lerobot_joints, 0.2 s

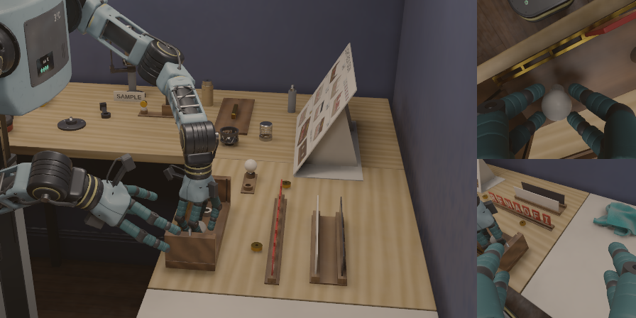R joints -19 28 30 124 72 -71 51, 451 -323 227, 67 47 -57, 57 -82 0, 112, tips 19 -66 131, 19 66 131, -19 66 131, -19 -66 131. L joints 62 -4 -87 58 64 -79 -49, 467 -68 62, 0 0 -100, 39 92 0, 25, tips 19 21 131, 19 -20 131, -19 -20 131, -19 21 131. Torso joints 789. Base. Camera 795 -1378 895, -16 88 -44, 98 19 1
{"right_j1.pos": -18.6, "right_j2.pos": 28.2, "right_j3.pos": 29.5, "right_j4.pos": 124.1, "right_j5.pos": 71.6, "right_j6.pos": -71.2, "right_j7.pos": 51.2, "right_grip.pos": 100, "right_thumb_x.pos": 18.6, "right_thumb_y.pos": -65.9, "right_thumb_z.pos": 131.1, "right_index_x.pos": 18.6, "right_index_y.pos": 65.8, "right_index_z.pos": 131.2, "right_middle_x.pos": -18.6, "right_middle_y.pos": 65.8, "right_middle_z.pos": 131.2, "right_ring_x.pos": -18.6, "right_ring_y.pos": -65.8, "right_ring_z.pos": 131.2, "left_j1.pos": 62.2, "left_j2.pos": -4.0, "left_j3.pos": -87.5, "left_j4.pos": 57.9, "left_j5.pos": 63.9, "left_j6.pos": -79.0, "left_j7.pos": -48.9, "left_grip.pos": 22, "left_thumb_x.pos": 19.0, "left_thumb_y.pos": 20.5, "left_thumb_z.pos": 131.3, "left_index_x.pos": 18.6, "left_index_y.pos": -20.4, "left_index_z.pos": 130.8, "left_middle_x.pos": -18.6, "left_middle_y.pos": -20.5, "left_middle_z.pos": 130.8, "left_ring_x.pos": -18.6, "left_ring_y.pos": 20.5, "left_ring_z.pos": 131.0, "t1.pos": 789.0, "forward.pos": 0.0, "left.pos": 0.0, "turn_left.pos": 0.0}

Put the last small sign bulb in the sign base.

{"right_j1.pos": -18.6, "right_j2.pos": 28.2, "right_j3.pos": 29.6, "right_j4.pos": 124.2, "right_j5.pos": 71.6, "right_j6.pos": -71.2, "right_j7.pos": 51.2, "right_grip.pos": 100, "right_thumb_x.pos": 18.6, "right_thumb_y.pos": -65.8, "right_thumb_z.pos": 131.2, "right_index_x.pos": 18.6, "right_index_y.pos": 65.7, "right_index_z.pos": 131.2, "right_middle_x.pos": -18.6, "right_middle_y.pos": 65.7, "right_middle_z.pos": 131.2, "right_ring_x.pos": -18.6, "right_ring_y.pos": -65.7, "right_ring_z.pos": 131.2, "left_j1.pos": 64.4, "left_j2.pos": -2.1, "left_j3.pos": -85.9, "left_j4.pos": 62.8, "left_j5.pos": 64.9, "left_j6.pos": -82.5, "left_j7.pos": -47.0, "left_grip.pos": 22, "left_thumb_x.pos": 18.7, "left_thumb_y.pos": 20.5, "left_thumb_z.pos": 130.6, "left_index_x.pos": 18.6, "left_index_y.pos": -20.3, "left_index_z.pos": 130.9, "left_middle_x.pos": -18.6, "left_middle_y.pos": -20.4, "left_middle_z.pos": 130.6, "left_ring_x.pos": -18.6, "left_ring_y.pos": 21.0, "left_ring_z.pos": 131.0, "t1.pos": 789.1, "forward.pos": -0.1, "left.pos": 0.0, "turn_left.pos": 0.0}
